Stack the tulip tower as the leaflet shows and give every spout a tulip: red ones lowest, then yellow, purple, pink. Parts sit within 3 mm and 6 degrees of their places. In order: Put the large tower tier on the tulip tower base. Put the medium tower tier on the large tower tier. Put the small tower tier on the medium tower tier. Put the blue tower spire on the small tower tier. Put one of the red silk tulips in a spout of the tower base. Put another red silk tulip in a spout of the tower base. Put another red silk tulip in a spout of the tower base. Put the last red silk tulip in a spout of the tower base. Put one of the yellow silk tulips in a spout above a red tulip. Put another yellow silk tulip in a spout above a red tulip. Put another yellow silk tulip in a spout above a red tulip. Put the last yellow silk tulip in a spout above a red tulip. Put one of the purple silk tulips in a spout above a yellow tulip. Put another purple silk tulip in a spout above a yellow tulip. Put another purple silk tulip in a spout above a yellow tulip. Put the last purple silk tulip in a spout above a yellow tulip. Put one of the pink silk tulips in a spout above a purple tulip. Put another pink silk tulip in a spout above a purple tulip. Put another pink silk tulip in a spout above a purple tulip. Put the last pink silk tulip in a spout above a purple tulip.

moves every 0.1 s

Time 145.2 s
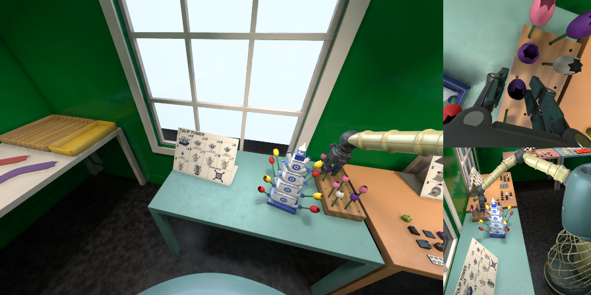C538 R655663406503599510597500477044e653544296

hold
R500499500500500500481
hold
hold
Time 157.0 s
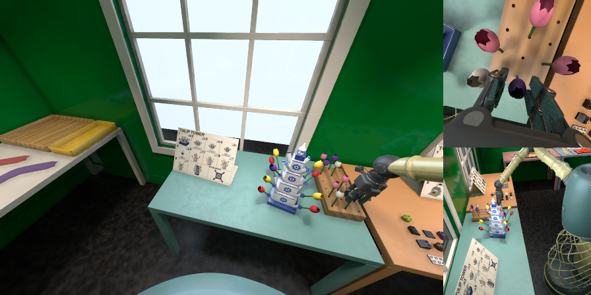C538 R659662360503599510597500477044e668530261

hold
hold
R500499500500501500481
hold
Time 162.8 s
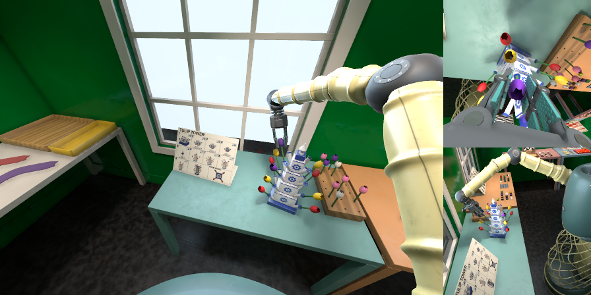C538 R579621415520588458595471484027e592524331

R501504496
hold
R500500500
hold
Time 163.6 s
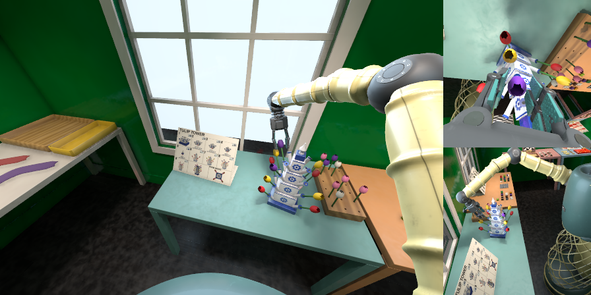C538 R579623414520588458595471484044e593524330

R500498501
R498491506
R496482512e495503503
R496474517
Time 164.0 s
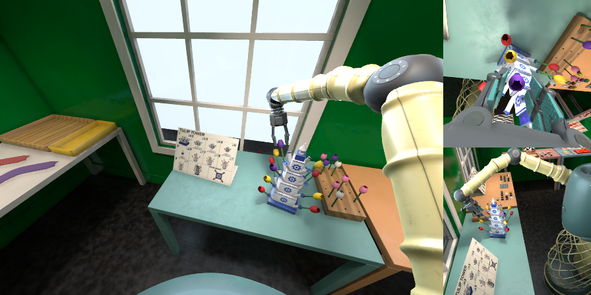C538 R578617417520588458595472484044e592524331

R501470520
R518469523502500501500
R536473523505500502500
R553484517509500503500
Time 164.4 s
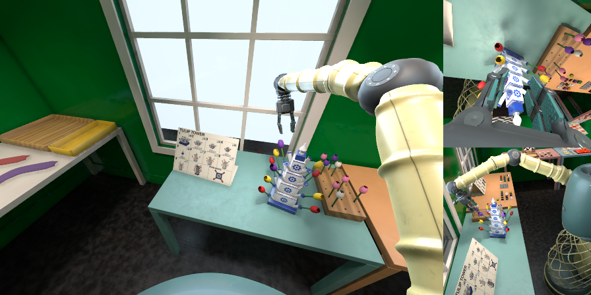C538 R586606426518590460595473483044e591526332

R561497509511500503500e538496484
R563507501512500503500e548495478
R562516497513499504500e551495474
R559522493513499504500e550496472
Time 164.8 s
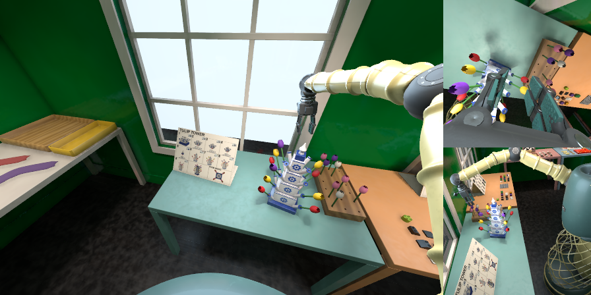C538 R612608428513596476596482480044e608525324

R558525491513500504500e550499470
R556527491513500504500e548504470
R554531490513500504500e547509470
R553535491513500504500e545514471
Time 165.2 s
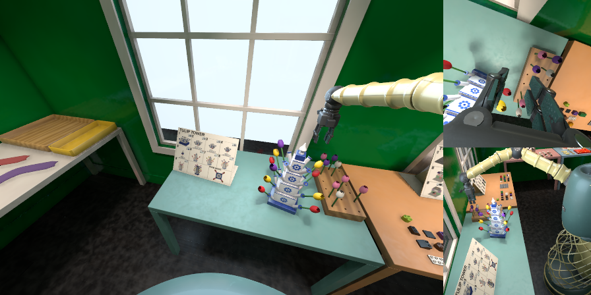C538 R639622424506600497597493477044e629527312

R551537491513500503500e542517473
R544539492510500502500
R534539494507500502500
R521537497
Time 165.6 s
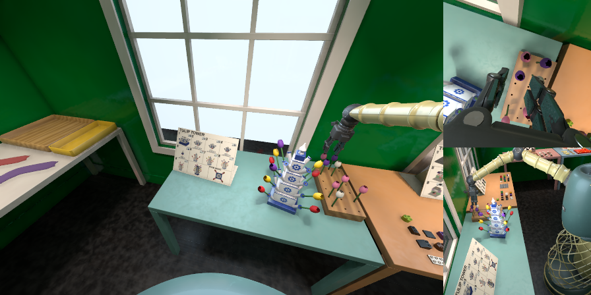C538 R656639421502600509597500477044e643535304

R510532499
R502524500
R500517500
R499508499501500500500
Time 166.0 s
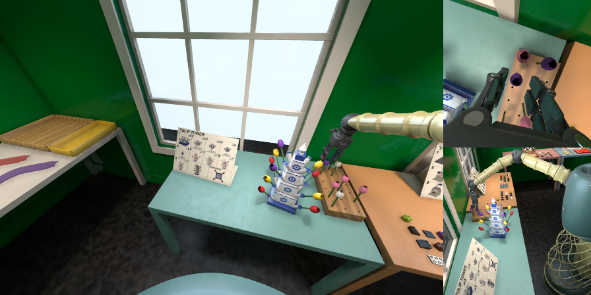C538 R658649421502600510597500477044e644541306

hold
R499499500
hold
hold
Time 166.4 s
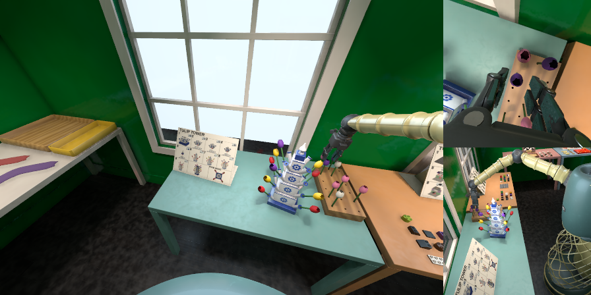C538 R658649421502599510597500477044e644541306

hold
R500509499e502506500
R499518499e503512502
R499526500
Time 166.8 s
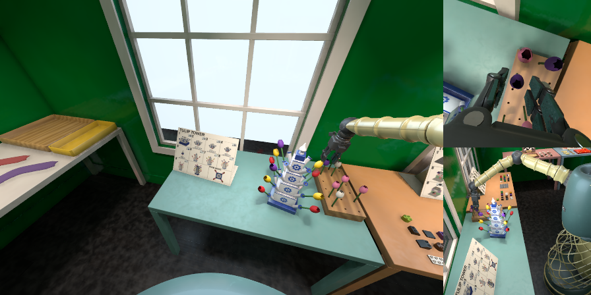C538 R658654421502599510597500477044e645544306

R500526500
R500522499
R499514500
R499507500
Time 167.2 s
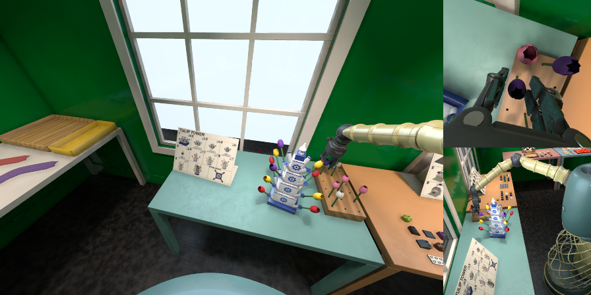C538 R658662420502599510597500477044e644549308

hold
hold
R499499500500500500481
hold
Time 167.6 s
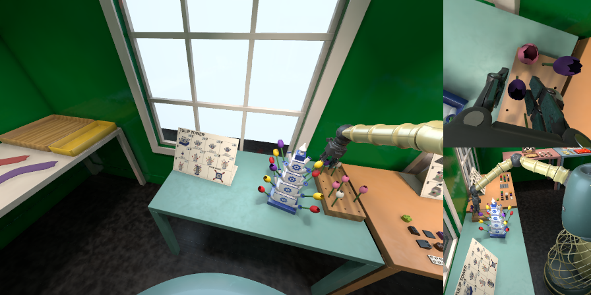C538 R658663420502599510597500477039e644549309

hold
hold
hold
hold
R499488500
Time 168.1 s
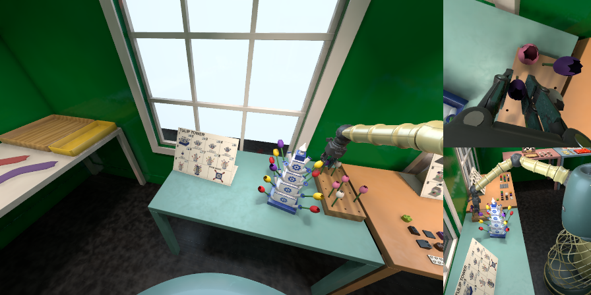C538 R658662420502599510597500477027e644549309

R499475500
R499464499e502482491
R498459496e503479489
R495452489501500500500e506469480
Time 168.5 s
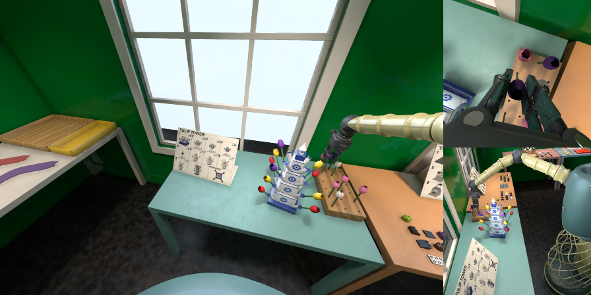C538 R657647419502599511597500477027e645542305

R491447479502500501500e510460469
R487445469504500502500e516458456
R484446463507500503500e520459445
R483450459510500504500e523464436
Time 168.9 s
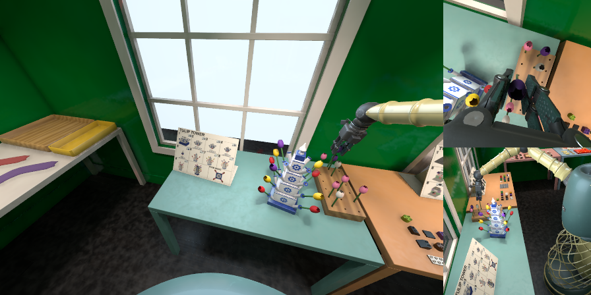C538 R653627408501598518597503477027e651524287

R482453457511500505500e524471431
R480456454512499505500e523478428
R478459452512499505500e522485427
R477463451511500505500e520492427
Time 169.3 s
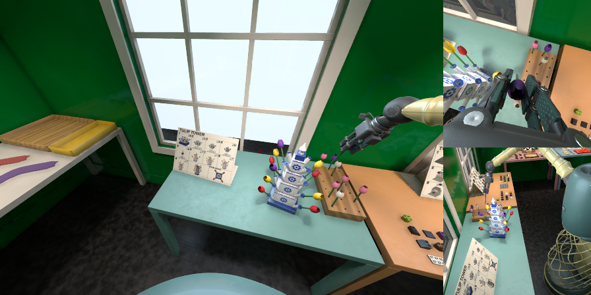C538 R644608389495593536597513479027e661513256

R476467451511500506500
R474474452511499505500
R472478453511499505500e514509435
R470484453510500505500e513515439
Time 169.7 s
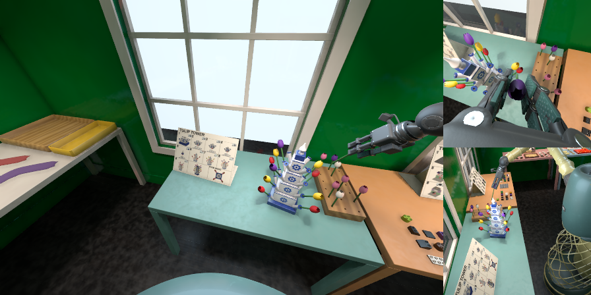C538 R632595366488584553595525483027e667514227

R469490455510500504500e511519444
R468496458509499504500e510524451
R468503465506499503500e516539463
R470508471504499502500e522557475
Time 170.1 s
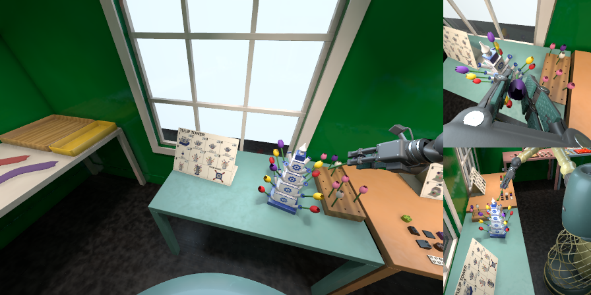C538 R619594350484576563594530487027e673525206

R472511474503500502500e522564482
R470517477503500502500e517558492
R467524482e513545503
R473526493e508525512
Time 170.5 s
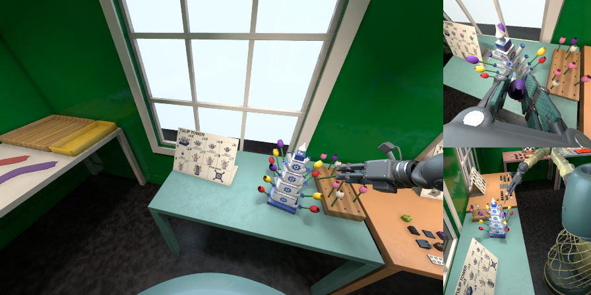C538 R606602341483573566594533488027e680548202

R483524503e504509516
R491517507e502502515
R496511506e501501511
R499506503e500501506
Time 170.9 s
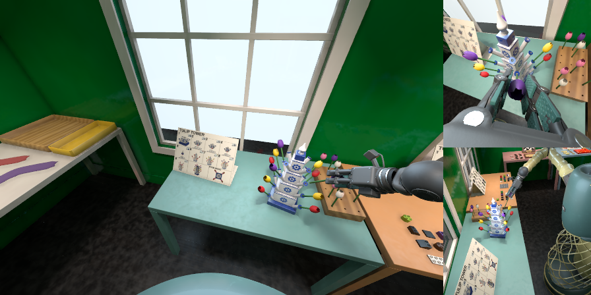C538 R603609343483574565594533488027e681550208

R499503502e500500503
hold
hold
hold
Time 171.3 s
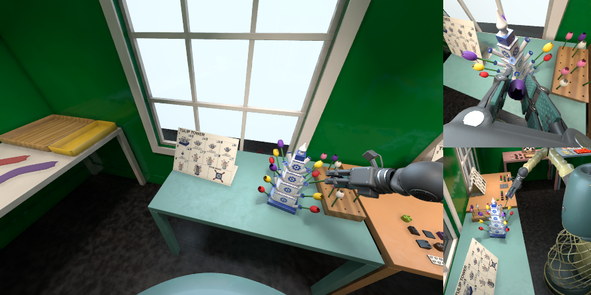C538 R603609344483574566594533488027e682550208

R498504502
R496508504
R496509506
R497509506
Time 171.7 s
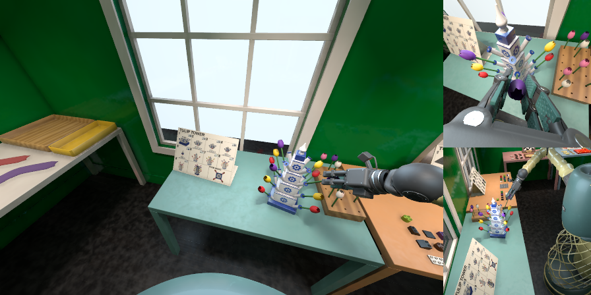C538 R602612345483574565594533488027e681548211

R497508505
R498507505
R499504503
R499501501
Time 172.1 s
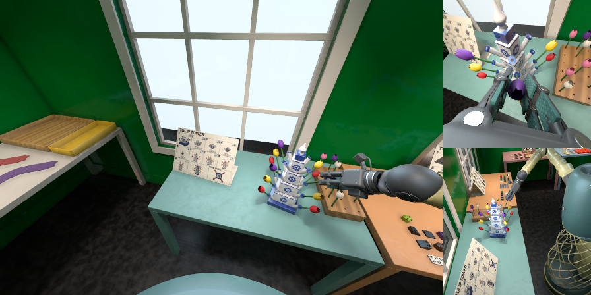C538 R602615347483574566594533488027e681546215

hold
hold
R498505504
R497511508
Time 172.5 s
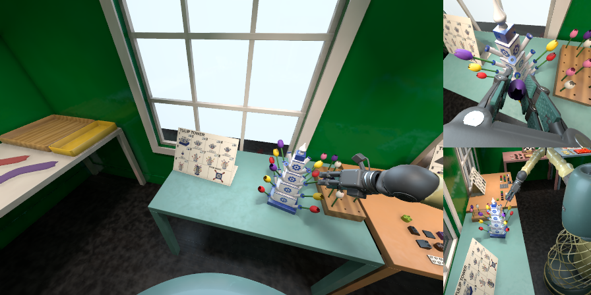C538 R601616348483574566594533488027e681545216

R496515511
R496516510
R496512508
R497509506
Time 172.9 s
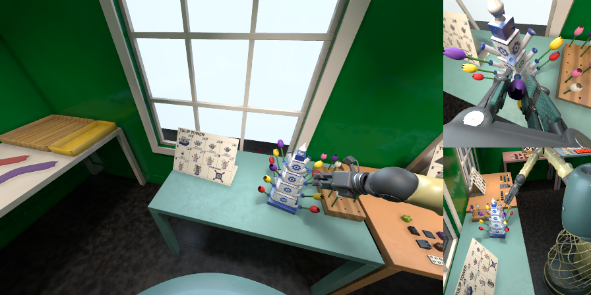C538 R600622352483574565594533488027e680543224

hold
hold
hold
R500501501500500500516
hold
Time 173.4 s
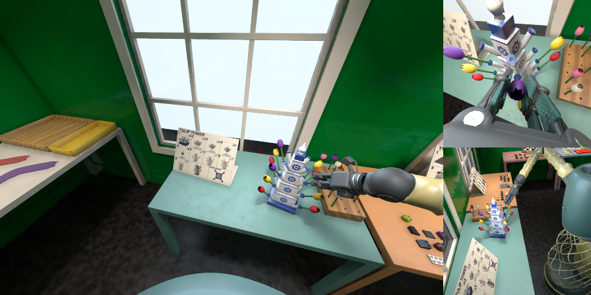C538 R600623352483573566594533488030e680543225

R499501501
hold
R500494496
R502486491
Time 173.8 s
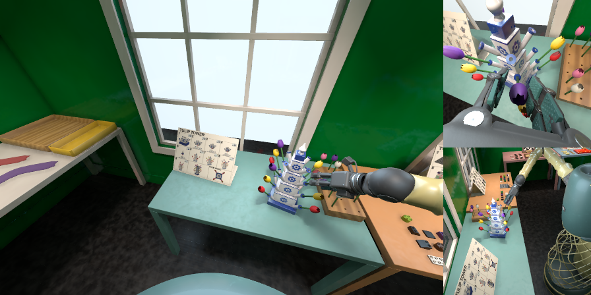C538 R600623352483573566594533488044e680543224

R506477486
R510471484
R519468492499500500500
R533468506498500499500e501508479
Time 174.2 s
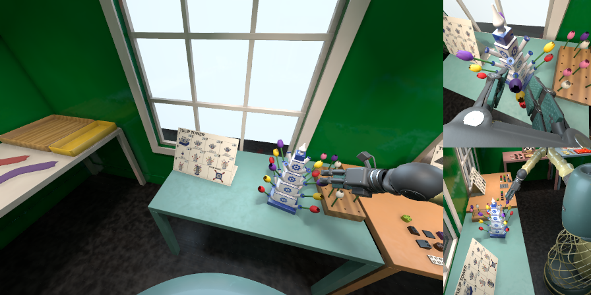C538 R605611347483573566594533488044e681547212

R543474522496500498500e498494497
R547484535493500497500e494475518
R546494544491500496500e490462536
R542502548489501496500e487461549
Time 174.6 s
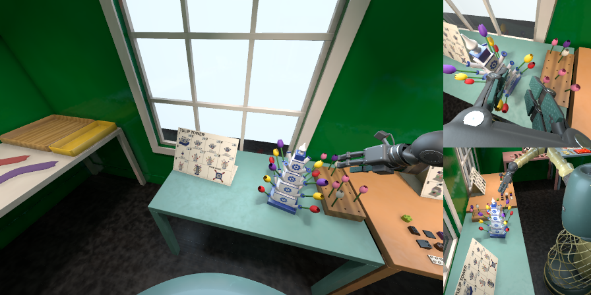C538 R624604360485580558595528485044e679539217

R539508550489501496500e485466557
R538513551489501495500e484474562
R537517552489500495500e483482565
R536519552488500495500e481490567
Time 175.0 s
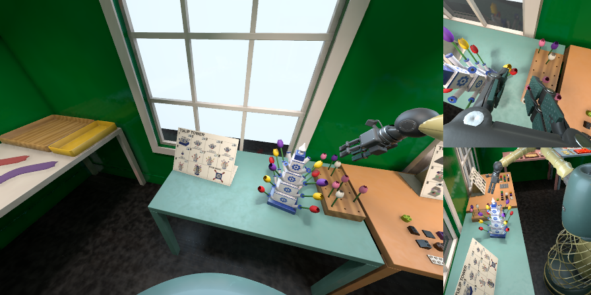C538 R639608379489589545596521481044e672528243

R534520552489501495500e479497568
R534522551489501495500e478505569
R535523550489501495500e476511569
R534525549489501495500e473518569
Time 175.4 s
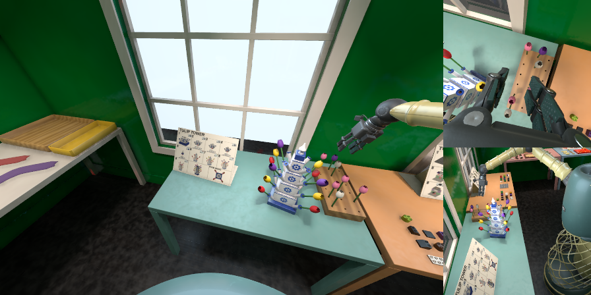C538 R656618403495596527597511478044e663529272

R534528548490500494500e470524569
R532530546491500495500e469533566
R531532542493501496500e469540560
R528536536495501496500e471545552
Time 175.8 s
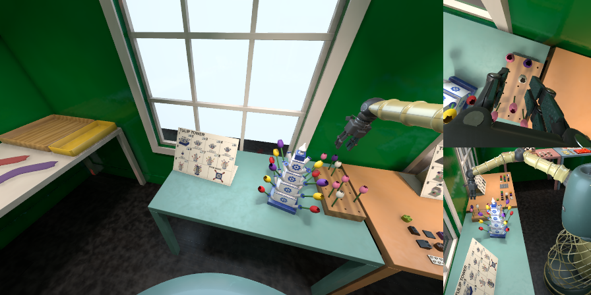C538 R668628421499599514597504478044e650543300

R522537528e477543539
R513536517e486534524
R506530507e495523511
R502522501
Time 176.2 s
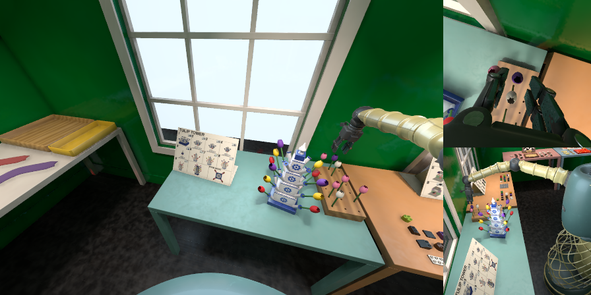C538 R676643431501599510597501477044e642559313

R501514499
R500507499
hold
hold
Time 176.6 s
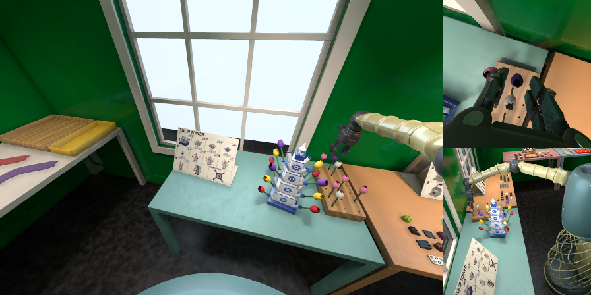C538 R676649431502599511597500477044e643561313

hold
hold
R500509499
R501518498
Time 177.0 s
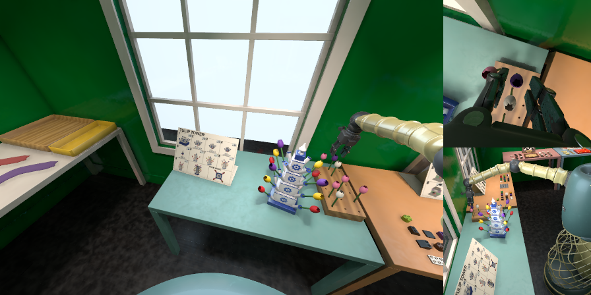C538 R676650431502599511597500477044e643561313

R501525498
R500526500
R499522500
R499514500
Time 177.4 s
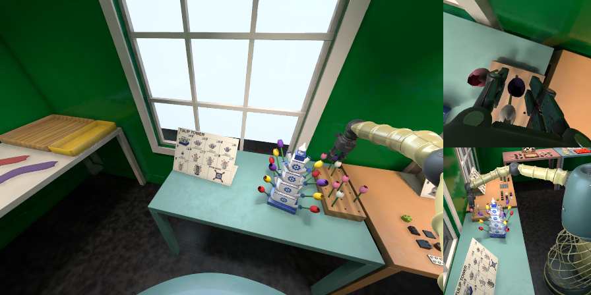C538 R677661430502599510597500477044e642567314

R499506499
hold
R500499500
R500500500500500500481
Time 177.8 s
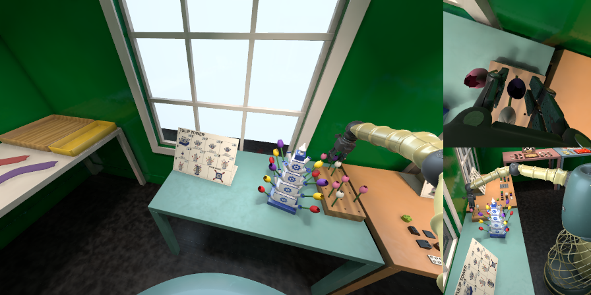C538 R677663430502599511597500477044e642568315

hold
R499499500
hold
hold
hold
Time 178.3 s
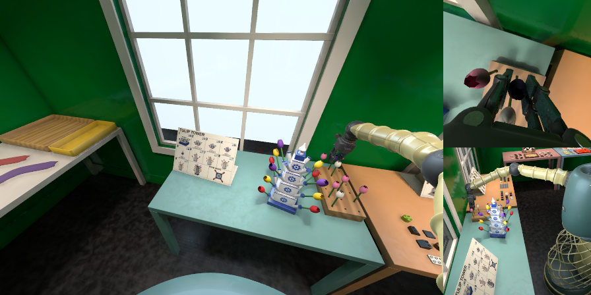C538 R677663430502599511597500477028e642568315

R500487500
R500475500
R499463499e504482495
R498457499e504480494
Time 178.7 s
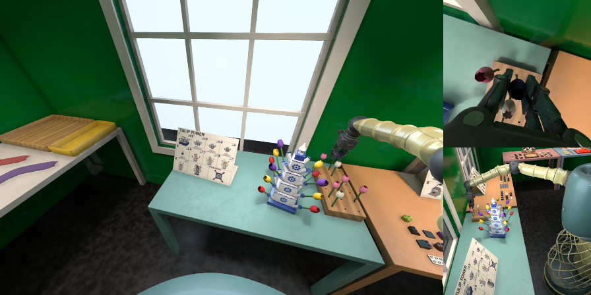C538 R677654431502599511597500477028e643563313

R496448499499500500500
R493440498499500501500
R486435495498500504500
R480435492497500509500e500474491
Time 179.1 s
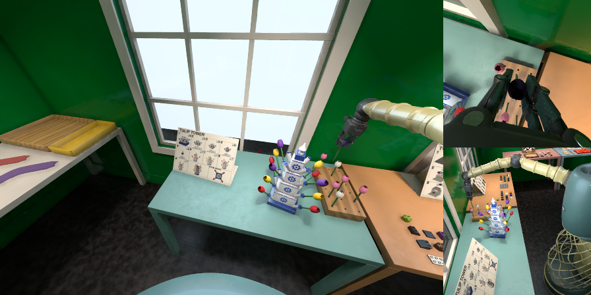C538 R674630429500600510597502477028e643549309

R474438488496500515500e503481490
R468445482494501520500e505486489
R461454473494501522500e513486480
R455463466494501522500e519486473
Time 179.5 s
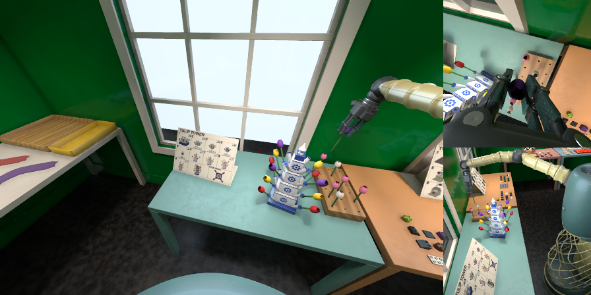C538 R661606422476597504594524474028e647541303

R451476458494500522500e526491464
R451490455494500522500e530500460
R455505458495500518500e528505463
R462514464496500513500e522506471
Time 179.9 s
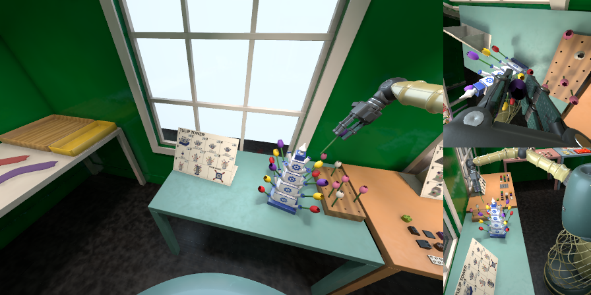C538 R641601404451587498584547471028e658538287

R469518476497500507500e514506481
R477518487e508507490
R486515494
R492511497
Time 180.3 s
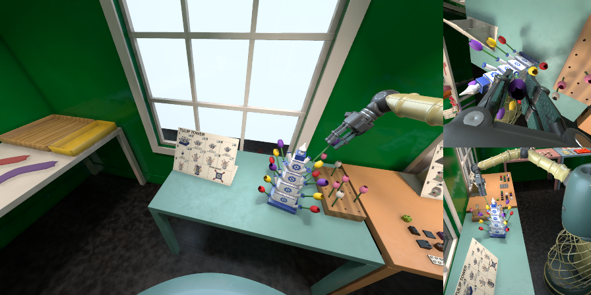C538 R631608397446584495581551470028e663540281

R495506498
R496504499
hold
R499500500
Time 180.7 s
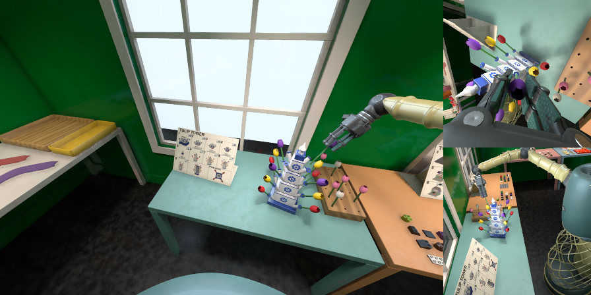C538 R630610397445584495581551470028e663541281

hold
hold
R497503498
R494506497
